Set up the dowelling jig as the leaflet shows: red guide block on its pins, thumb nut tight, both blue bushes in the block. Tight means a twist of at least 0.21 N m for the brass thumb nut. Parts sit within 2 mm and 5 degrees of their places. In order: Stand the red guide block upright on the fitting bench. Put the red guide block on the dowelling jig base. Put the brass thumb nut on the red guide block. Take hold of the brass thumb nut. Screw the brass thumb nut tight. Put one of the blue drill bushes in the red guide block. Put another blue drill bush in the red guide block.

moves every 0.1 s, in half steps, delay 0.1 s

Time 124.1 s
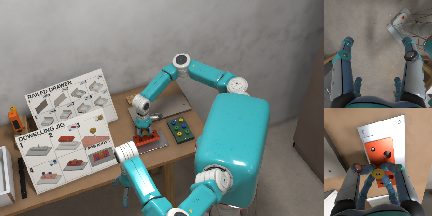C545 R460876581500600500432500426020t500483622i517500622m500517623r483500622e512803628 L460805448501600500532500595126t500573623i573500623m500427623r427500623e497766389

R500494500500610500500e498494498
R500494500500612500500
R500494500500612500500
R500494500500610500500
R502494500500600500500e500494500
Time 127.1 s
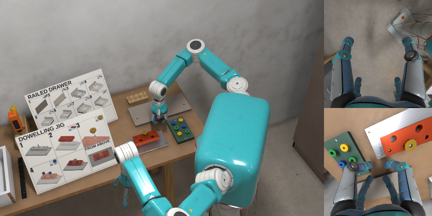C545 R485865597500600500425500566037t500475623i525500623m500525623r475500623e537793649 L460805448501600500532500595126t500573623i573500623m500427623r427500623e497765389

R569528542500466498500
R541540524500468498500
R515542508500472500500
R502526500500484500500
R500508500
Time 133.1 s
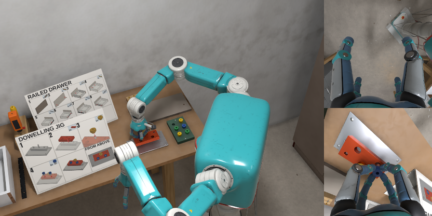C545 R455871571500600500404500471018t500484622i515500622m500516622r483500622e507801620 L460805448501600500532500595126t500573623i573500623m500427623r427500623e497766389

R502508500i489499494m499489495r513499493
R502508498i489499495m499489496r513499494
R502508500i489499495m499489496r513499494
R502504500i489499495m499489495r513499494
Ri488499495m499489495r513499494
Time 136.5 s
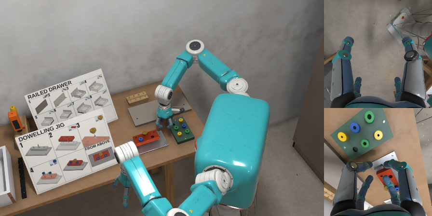C545 R490865588499600500423500436038t500474623i526500623m500525623r475500623e531794645 L460805448501600500532500595126t500573623i573500623m500427623r427500623e497767389

R589510541500462498500
R576524535500464498500
R551536523500466500500e540508516
R523542509500468500500
R506534503500476500500
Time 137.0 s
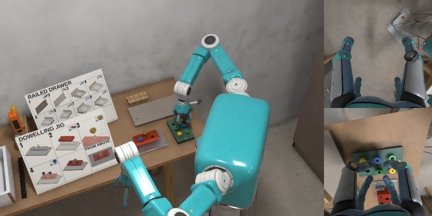C545 R512871598499600500453500412038t500474623i526500623m500525623r475500623e550795655 L460805448501600500532500595126t500573623i573500623m500427623r427500623e497766389

R500516500
hold
hold
R502498500
R500506500
R500520500
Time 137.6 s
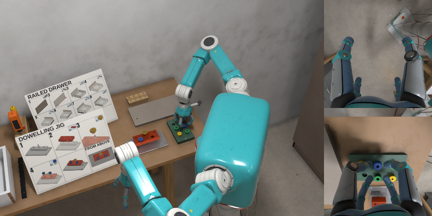C545 R512875598500600500459500409038t500474623i526500623m500525623r475500623e549797655 L460805448501600500532500595126t500573623i573500623m500427623r427500623e497766389

R500526500
R502524500
R502516500
hold
hold
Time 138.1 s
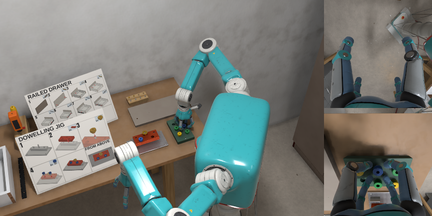C545 R512881598500600500459500409038t500474623i526500623m500525623r475500623e548800655 L460805448501600500532500595126t500573623i573500623m500427623r427500623e497766389

hold
Rt500504500i496500500m500496500r504500500
hold
Rt500504500i496500500m500496500
Rt500504500i496500500m500496500r504500500
Rt500504500i496500500m500496500r504500500
Rt500504500i496500500m500496500r504500500
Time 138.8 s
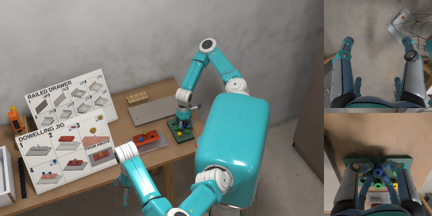C545 R512881598500600500459500409027t500480623i521500623m500521623r479500623e548800655 L460805448501600500532500595126t500573623i573500623m500427623r427500623e497766389

Rt500504500i495500500m500495500r504500500
Rt500504500i495500500m500495500r504500500
Rt500499500i495500500m500497500r504500500
Rt500501499i498500499m500498499r501500499
Rt500505498i493500497m500493497r506500497
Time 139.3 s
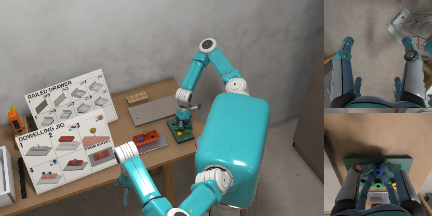C545 R512881598500600500459500409021t500483623i517500624m500517624r483500623e548800655 L460805448501600500532500595126t500573623i573500623m500427623r427500623e497766389

Rt500509496i489500494m500488494r511500495
Rt500509496i487500493m500486493r513500494
hold
R500488500
R500470500
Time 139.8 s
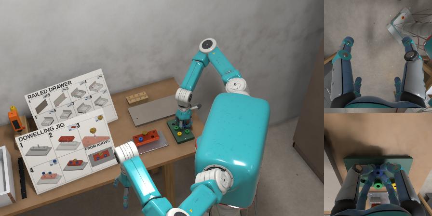C545 R512881598500600500459500409018t500484623i516500623m500516623r484500623e548800655 L460805448501600500532500595126t500573623i573500623m500427623r427500623e497766389

R498450498500506500500
R491432493500514500500
R468432483500524500500
R438448469500530500500
R415468458500532500500e418494462
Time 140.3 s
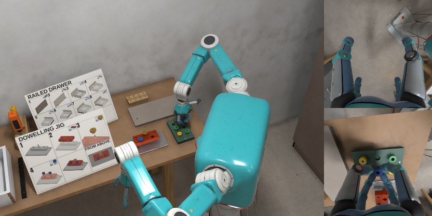C545 R508868596499600500450500413018t500484623i516500623m500516623r484500623e548793654 L460805448501600500532500595126t500573623i573500623m500427623r427500623e497766389

R406484453500532500500e412498453
R406494453500534500500
R405498455500534500500
R411500457500534502500
R421506461500534502500
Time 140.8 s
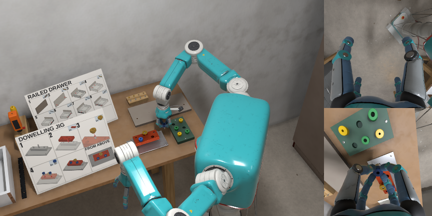C545 R481864583500600500423500436018t500484622i516500623m500516623r484500623e522795638 L460805448501600500532500595126t500573623i573500623m500427623r427500623e497766389

R442514470500530502500
R470526484500528500500
R491526495500520500500
R498512500500508502500
hold
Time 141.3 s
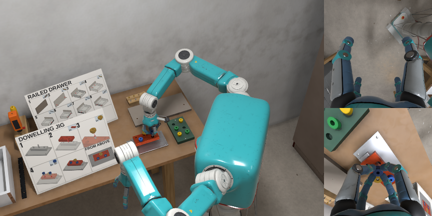C545 R470870577501600500410500456018t500484622i516500623m500516623r484500623e515799632 L460805448501600500532500595126t500573623i573500623m500427623r427500623e497766389

hold
hold
hold
R504500499
R504504499
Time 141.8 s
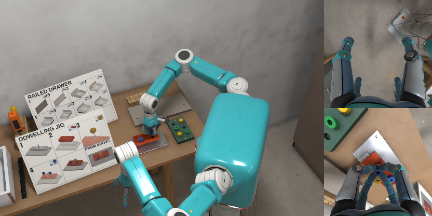C545 R470870578500600500410500456018t500484622i516500623m500516623r484500623e515799632 L460805448501600500532500595126t500573623i573500623m500427623r427500623e497766389

R502506500
R502508500
R502508500
R502508498
hold
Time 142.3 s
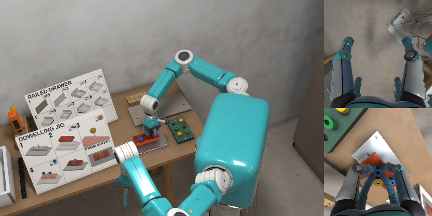C545 R470872578500600500410500456018t500484622i516500623m500516623r484500623e515801632 L460805448501600500532500595126t500573623i573500623m500427623r427500623e497766389

R502500500
hold
hold
hold
hold
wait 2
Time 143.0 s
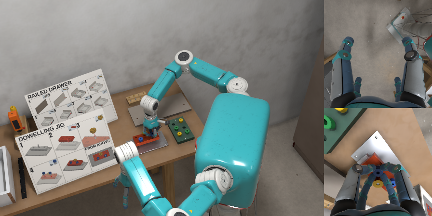C545 R470873577500600500410500456018t500484622i516500623m500516623r484500623e515801632 L460805448501600500532500595126t500573623i573500623m500427623r427500623e497766389

hold
R502506500
R502516500
R502516498
R502508498
R502502500
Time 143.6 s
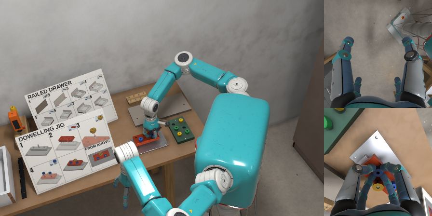C545 R470876577500600500410500456018t500485622i515500623m500516623r484500623e515803632 L460805448501600500532500595126t500573623i573500623m500427623r427500623e497766389

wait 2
Rt500504498i494500497m499493497r507500497
R502498500t500501500i499500500m500499500r500500501
R502496500t500498500i501500500m500501500r498500500
R502492500t500497500i502500500m500502500r497500500
R502476500t500496500i504500500m500503500r496500500
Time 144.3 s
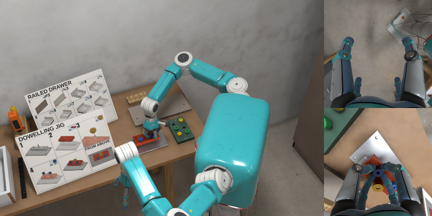C545 R470876577500600500410500456022t500483623i517500623m500518624r482500623e515803632 L460805448501600500532500595126t500573623i573500623m500427623r427500623e497766389

R502458500t500493500i508500500m500508500r493500500e504472503
R502442498t500494500m500507500e504462501
R500428498t500495500
R500420500
R502420500
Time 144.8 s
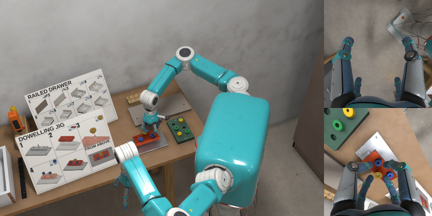C545 R470860578500600500410500456037t500475623i525500623m500526623r475500623e516793633 L460805448501600500532500595126t500573623i573500623m500427623r427500623e497765389

R502430498r499500500
R502444498
R500466500
hold
hold
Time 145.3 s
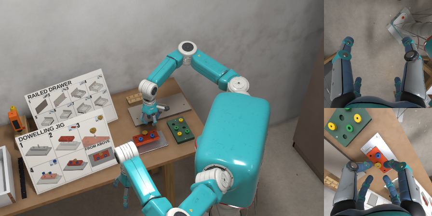C545 R470848578500600500410500456038t500474623i525500623m500526623r474500623e517788633 L460805448501600500532500595126t500573623i573500623m500427623r427500623e497765388

hold
R502498498
hold
hold
hold
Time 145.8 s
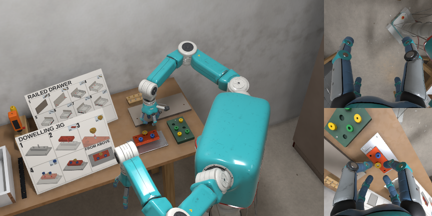C545 R470848577500600500410500456038t500474623i525500623m500526623r474500623e517788632 L460805448501600500532500595126t500573623i573500623m500427623r427500623e497765388

hold
hold
hold
hold
hold
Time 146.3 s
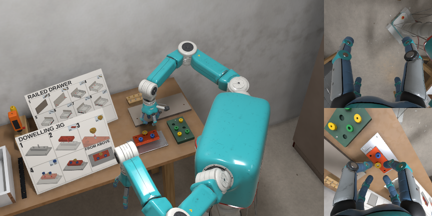C545 R470848577500600500410500456038t500474623i525500623m500526623r474500623e517788632 L460805448501600500532500595126t500573623i573500623m500427623r427500623e497765388

done
